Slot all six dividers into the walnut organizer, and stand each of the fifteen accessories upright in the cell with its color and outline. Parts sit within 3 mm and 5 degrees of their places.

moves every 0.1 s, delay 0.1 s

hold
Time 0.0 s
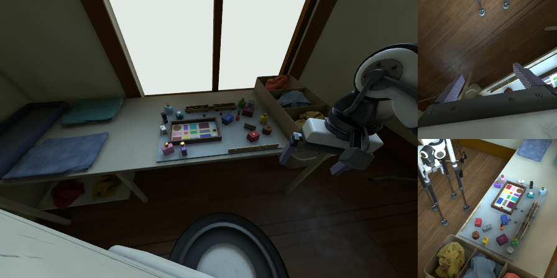C548 R565580299500600500404500527110e580543212

Re504506503
Re511517507
Re515523510
Re511518509
hold
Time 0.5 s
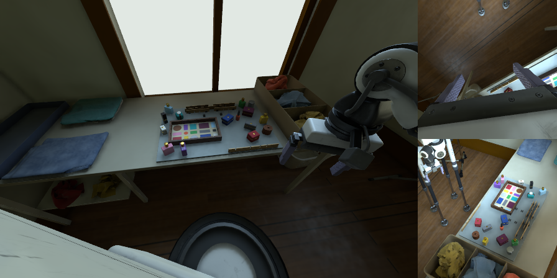C548 R565580299500600500404500527110e584549215

hold
hold
hold
B501500501
B506497505
B515491513
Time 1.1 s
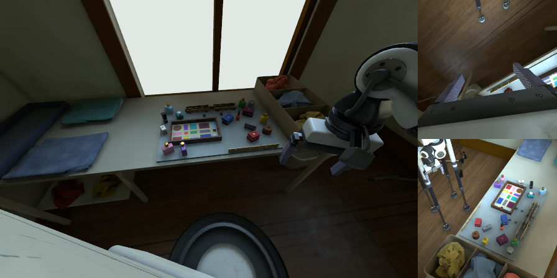C548 R565580299500600500404500527110e585551216

B525485522
B535480530
B543477536
B549473542
B554471546
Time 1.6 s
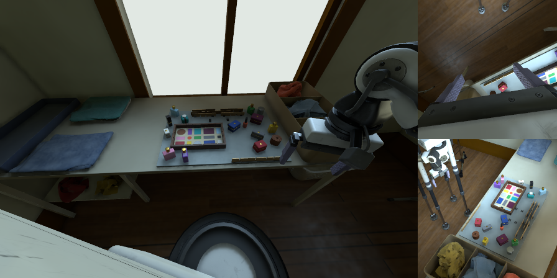C548 R565580299500600500404500527110e585551216

B557470549
B558469550
B557469549
B554471547
B550474543
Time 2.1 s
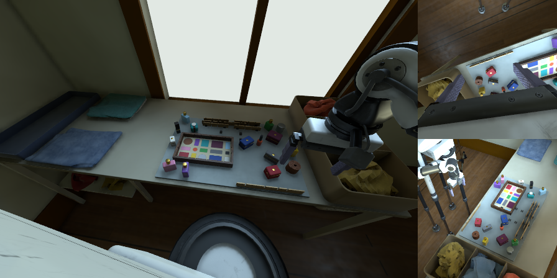C548 R565580299500600500404500527110e583551212

B543477538
B536480531
B527485523
B517490515
B507496507
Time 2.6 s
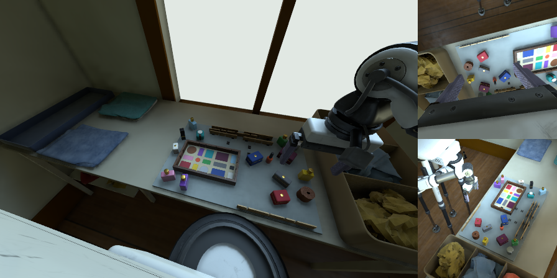C548 R565580299500600500404500527110e584551214

hold
hold
hold
hold
hold
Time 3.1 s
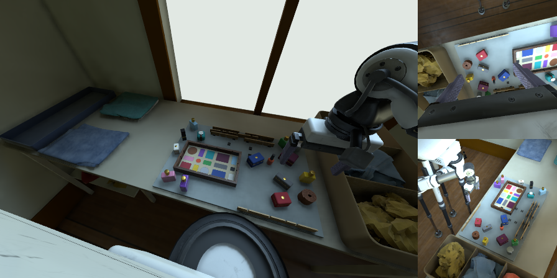C548 R565580299500600500404500527110e585551216

hold
R499500506500503500500
R498500514500506500460
R496500528500513500460
R495501542500519500460
R493505554500525500500e508487553
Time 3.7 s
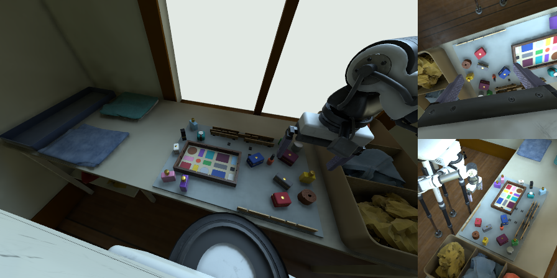C548 R564580305500600500407500537110e586547221

R492512562500528500500e512500563
R492526565501529500460e510508565
R491540565501529500460
R490548565501529500460
R491550565501530499460
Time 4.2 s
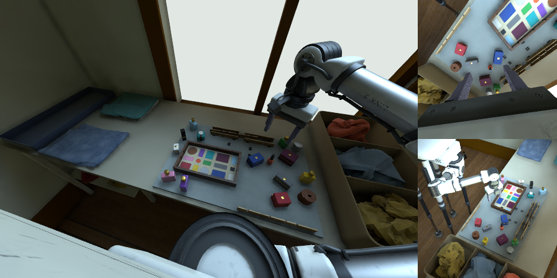C548 R560591337500600499437500577070e590546253

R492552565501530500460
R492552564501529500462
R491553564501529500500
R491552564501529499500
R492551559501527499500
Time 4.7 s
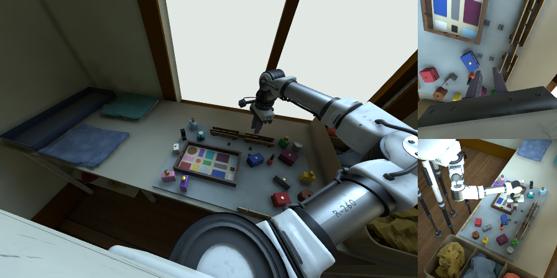C548 R555621375500600499492501600022e582557293

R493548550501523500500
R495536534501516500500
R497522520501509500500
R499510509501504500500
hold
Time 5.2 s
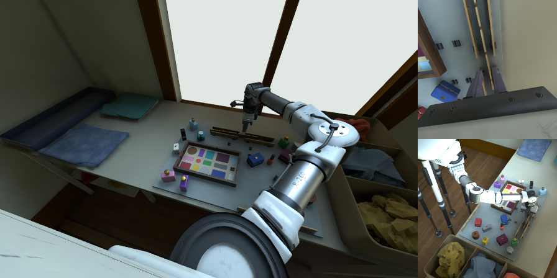C548 R552639395500600500522500597022e574567308

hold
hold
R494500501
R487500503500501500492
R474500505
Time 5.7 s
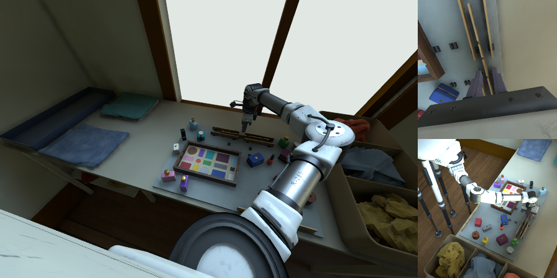C548 R552640395500600500523500597022e573568309

R466500507
R471501506
R482503504500501500500
R491502502
hold
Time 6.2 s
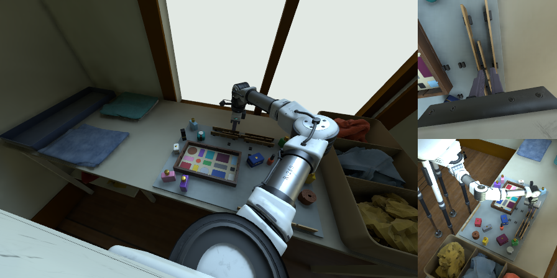C548 R538640398500600500525500597014e568568314

R500500500
hold
hold
R504500498
R510499496500500500497
R522499493
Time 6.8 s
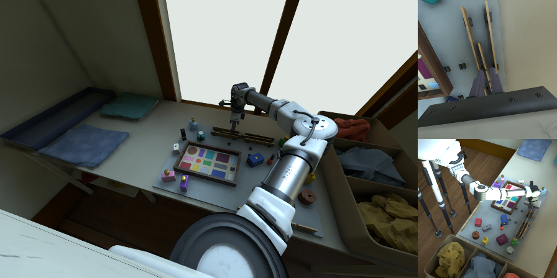C548 R539640398500600500525500597014e568568314

R531500491
R536500489
R534500489
R525500492
R514500495
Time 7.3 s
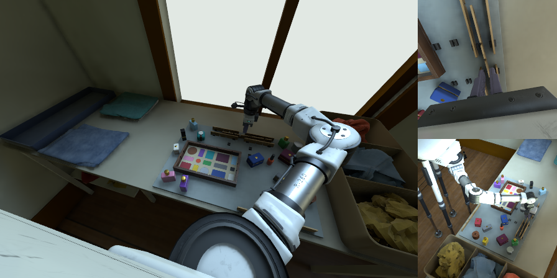C548 R555640393500600500525500597011e575568306

R506500498
hold
hold
R500504500
R501510500
R501519500
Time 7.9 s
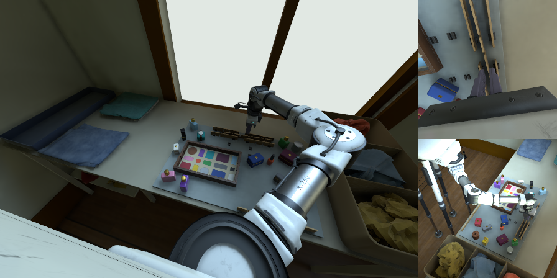C548 R558641392500600500525500597011e576569305

R500524500500499500500
R500520500
R500513500500500500489
R501507500
R501504500
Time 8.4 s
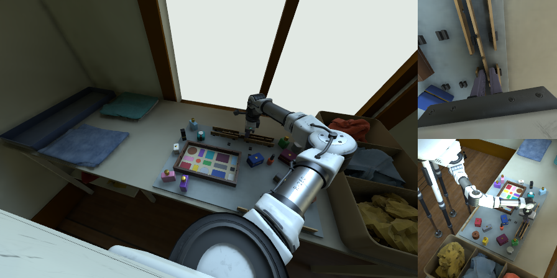C548 R558650392500600500524500597011e576573306

hold
hold
hold
R500495500
R500487500
R499474500
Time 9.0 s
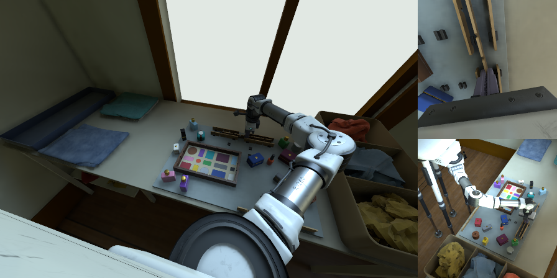C548 R558649392500600500524500597003e576572305

R497468497
R490475491
R482487484
R470495474500501499500
R460498465
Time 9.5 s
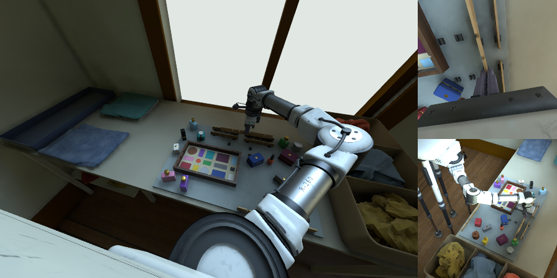C548 R554638388500600500525500597003e578566302

R454499460499501500500
R452500459
R452501458499501500500
R452500457
R451500457499501500500
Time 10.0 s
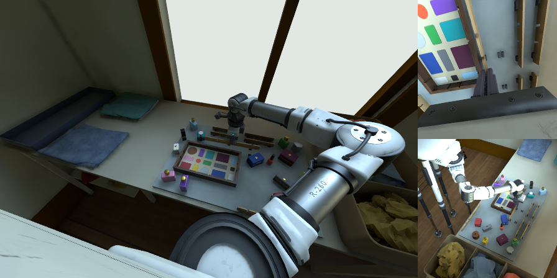C548 R529638368502600500526500596003e580559296

R452500459
R456500463500501500500
R463500468500501500500
R475503477
R485505488
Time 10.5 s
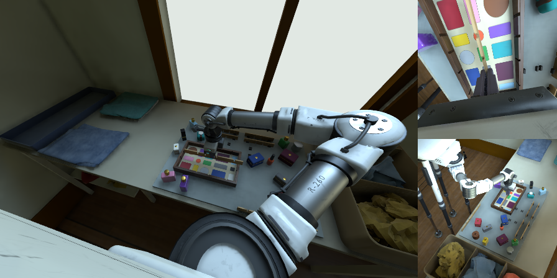C548 R506638347502600500528499596003e576553299

R494504495
hold
hold
hold
R499502501500501500500
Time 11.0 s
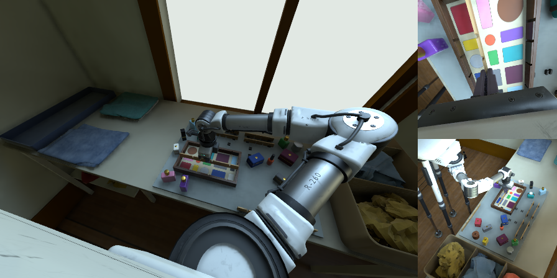C548 R502640344502600500528500596003e575554301

R498505501
R499506501
R500506500
R500504500
R499502501
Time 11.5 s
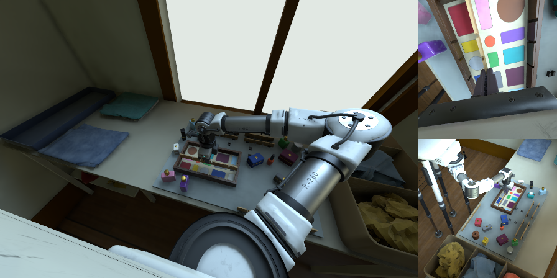C548 R501642344502600500529500596003e575555302

R499503501
R500505500500500501500
R501508500
R501510500501500501500
R500507500501500501500
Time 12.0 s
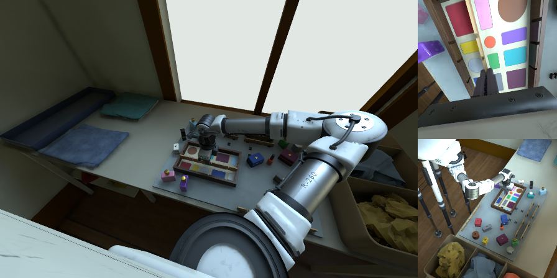C548 R501645344501600500529500596003e575557302

hold
hold
hold
R500504500
R500508500
R500508500
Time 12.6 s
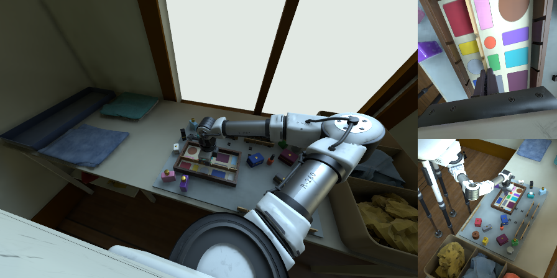C548 R501648344500600500529500596003e576558302

R500506500500500500513
R500504500
hold
hold
hold
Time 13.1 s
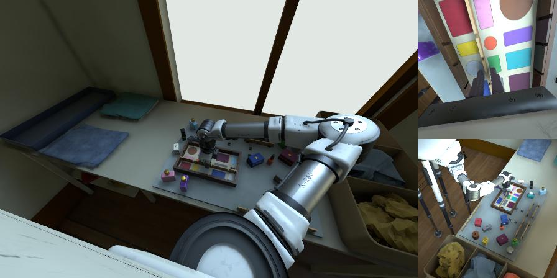C548 R501650344500600500529500596016e575560303

hold
R500493500
R501486500500501500500
R505479497500505500500
R509477494500511500506
R516484490500520500500
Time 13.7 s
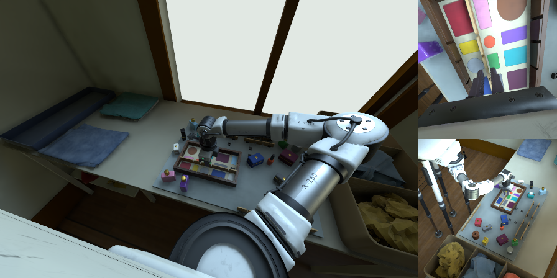C548 R503643343500600501534499594016e577555299

R523494486499528500500e517499473
R528499483499533500500e522509468
R529500481500536500500e520504465
R529500480500537500500
R529500479500538500500
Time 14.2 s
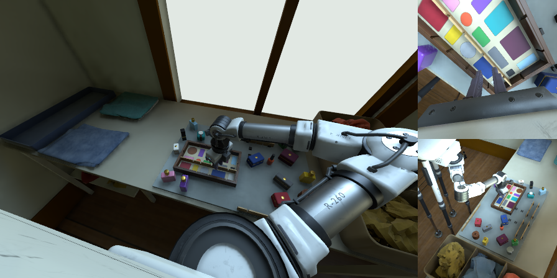C548 R516640335500600500580500561022e586554281

R529500479499538500500e513498460
R528500478499537500500e515510458
R527500478499537500500e512509458
R527500477500537499500e506499459
R526500477500538499500
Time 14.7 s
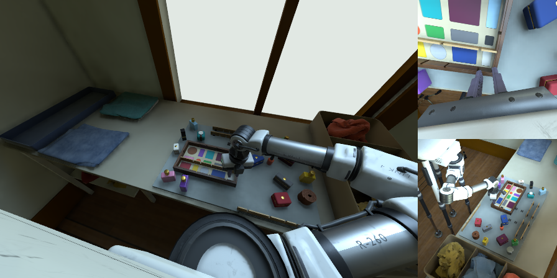C548 R530640324499600500600501501022e592556263

R525500476499538500500
R525500475499537500500
R525500475500537500500e496498455
R525500475500537500500e498513452
R524500474499537500500e496513453
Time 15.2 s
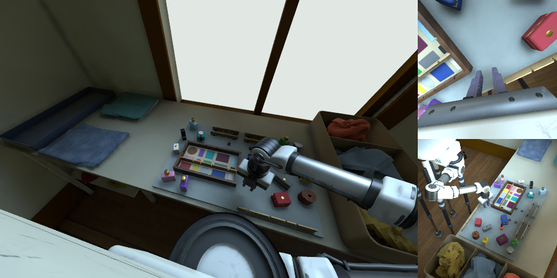C548 R545640309500600500572500431022e592555234

R523500474499537500500e490502456
R523500473499537499500e486495457
R522500472499537499500
R521500472500537500500
R519500475500533500500
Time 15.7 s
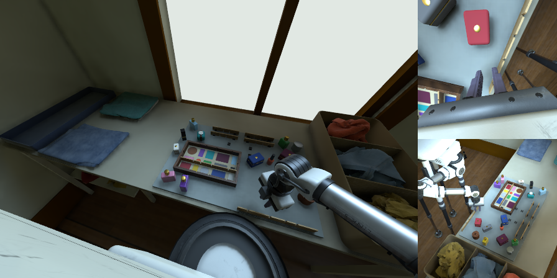C548 R557640296500600500517500401022e586555215

R516500478499528500500
R511500485499520500500
R506500492500511500500
R503500497500504500500
R501500499
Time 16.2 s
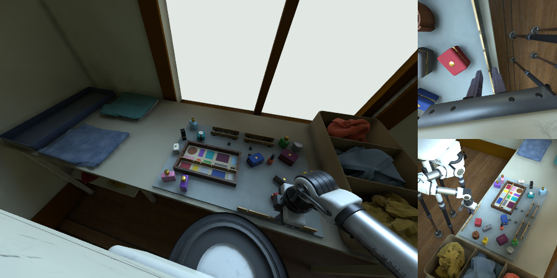C548 R564640285500600500471500404022e578553201

hold
hold
hold
R500504500
R501510500
R502518499
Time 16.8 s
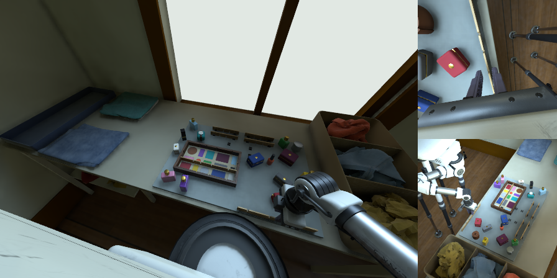C548 R564642285500600500472500404022e578553201

R502524499
R501521500
R501513500500500500478
R501507500
hold
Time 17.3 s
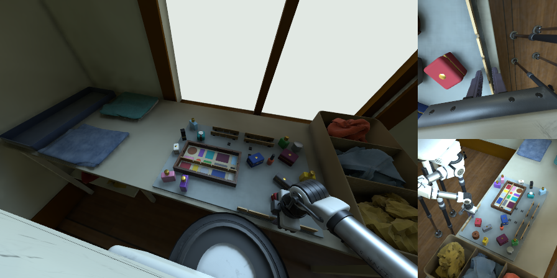C548 R565651285499600500471500404022e581558203

R500501500
hold
hold
hold
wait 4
R499493499
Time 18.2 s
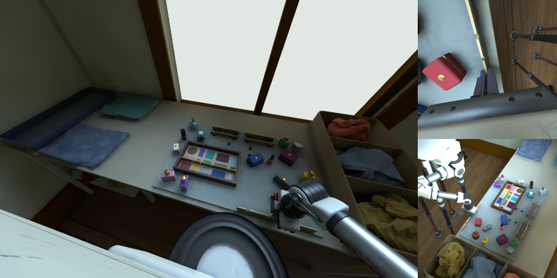C548 R565651285500600500471500404003e581559203

R499484499
R500474500
R499469503500497500500
R495477508500490500500
R490489515500482500500
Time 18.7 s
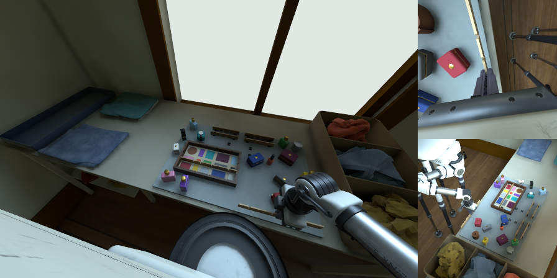C548 R564639286500600500478500402003e578551202

R485496523500473500500
R480499529500466500500e523508537
R477500532501462500500
R476501532501461500500
R476500531500461500500
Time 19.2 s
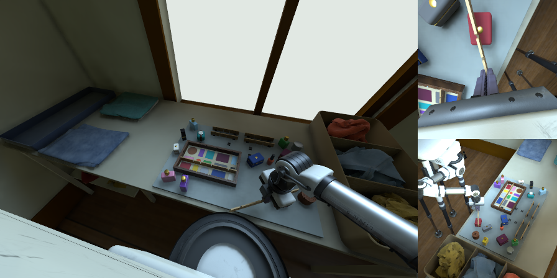C548 R554638300500600500533500405003e587554217

R476500531500461500500
R475500531500461500500
R474500531500461500500
R474500531501461500500
R474500530501460500500
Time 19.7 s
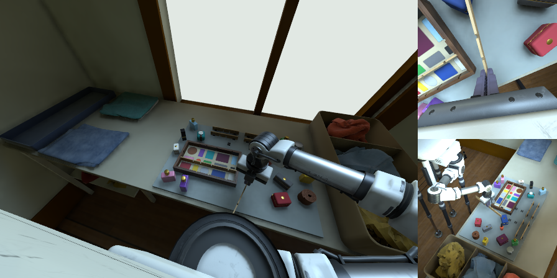C548 R541638317501600499588499452003e593556245

R474500529500460500500
R473500529500461500500
R472500528500461501500
R472500528500461501500
R472500528500461500500
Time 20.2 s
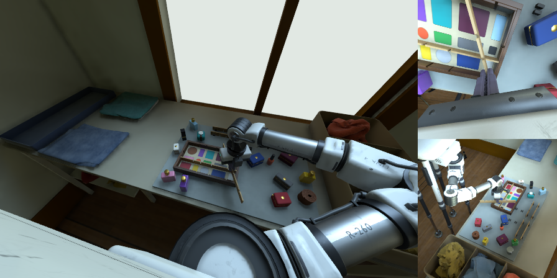C548 R526638333501600499597499525003e591560271

R471500528500460500500
R470500527500460500500
R470500526500461500500e482510538
R473500524500464501500
R476501521500469501500
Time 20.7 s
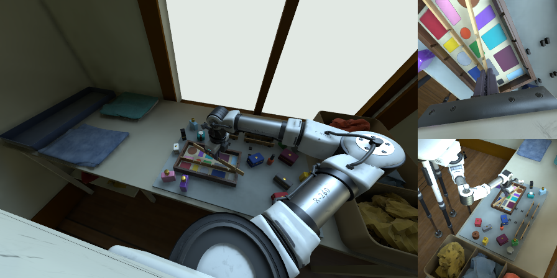C548 R510638348502600499555500584003e583564294

R483504514500478500500
R490507508500487500500
R496505503
hold
R500500500
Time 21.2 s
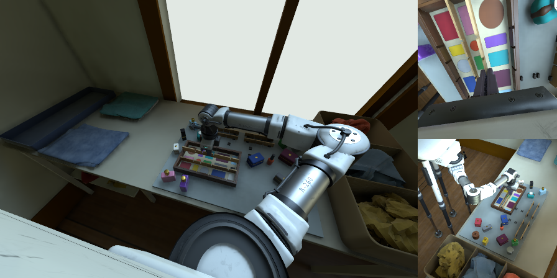C548 R504640353501600499529500596003e577567304

R500500500500500500500
hold
R500502499
R500503499
R500504499
R500505500
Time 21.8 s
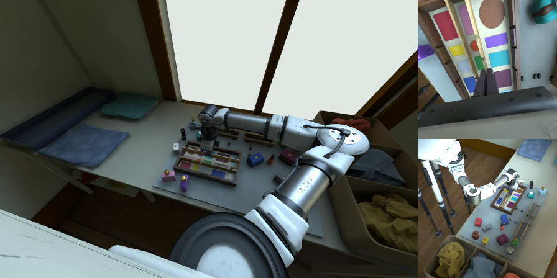C548 R503641353501600499529500596003e577568304

R500504501
R499502501
R499503501
R500506500
R500509500501500502500
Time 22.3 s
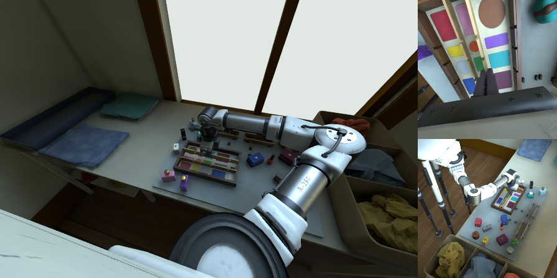C548 R503643353502600499529500596003e576568305

R500511500
R500507500500500502500
R500503500
hold
hold
R500495500
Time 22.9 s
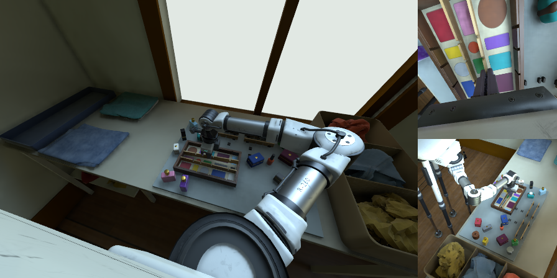C548 R503646353501600499529500596003e577570305

R500488500
R501485500501500502500
R500489499502500503500
R500494500502500504500
R500497500501500504500
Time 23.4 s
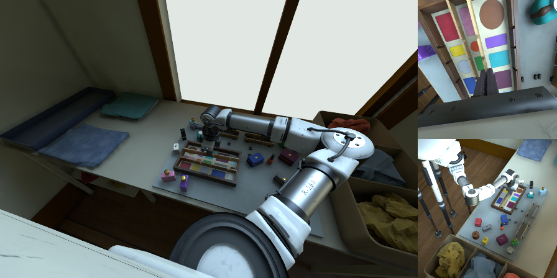C548 R503640353497600501529500596003e579568302

hold
hold
hold
R500501501501500501500
R500503501501499502500
R500505501500499502500
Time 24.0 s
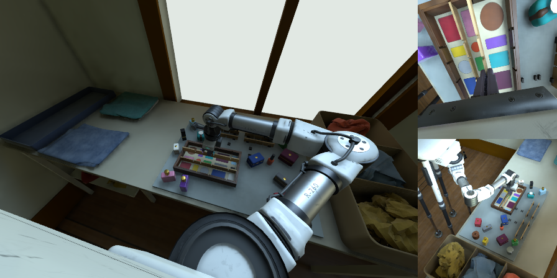C548 R504640353494600502529500596003e580570300

R500505500
R499504500
R499503499
R499503500
R500505500500500500500
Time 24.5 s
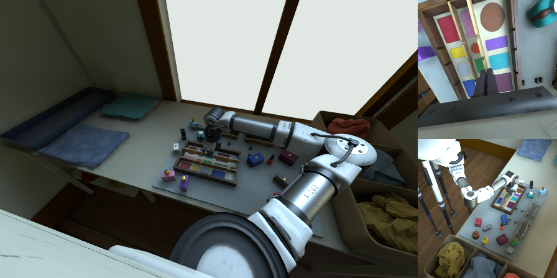C548 R503642353492600503528500596003e581572299

R500509500500500500500
R500511500500500501500
R500508500
hold
hold
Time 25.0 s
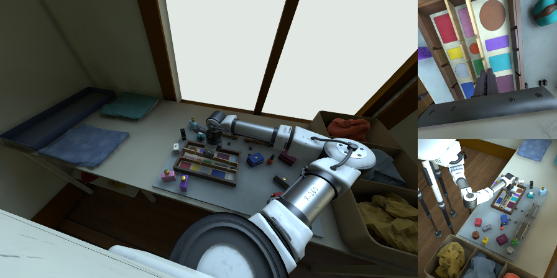C548 R503646353489599503528500596003e582574298

hold
R500493500
R500486500
R500485500499500497500
R500489500499500494500
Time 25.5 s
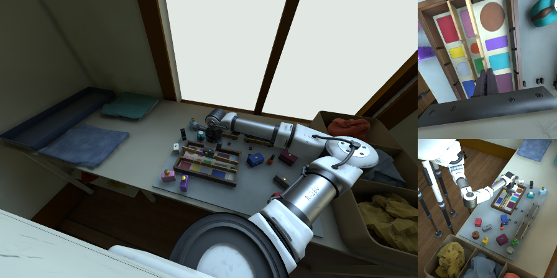C548 R503641353492600502528500596003e581571299

R501494500499500493500
R501497500499501494500
hold
R500499500499500499500
hold
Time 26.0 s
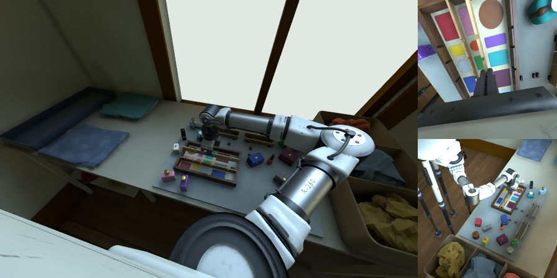C548 R504640353500600501529499596003e578567302

hold
R500503500
R500505500500499499500
R499506500
R499505500
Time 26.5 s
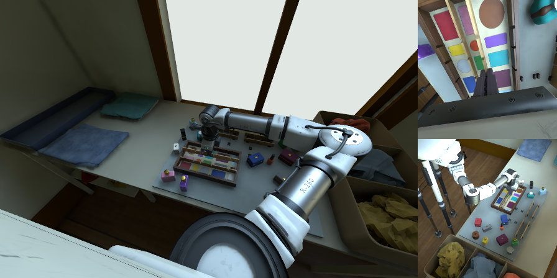C548 R504641353501600500528500596003e577567303

R499504500
R500503500
R500504500
R500506500
R500509500500500500500
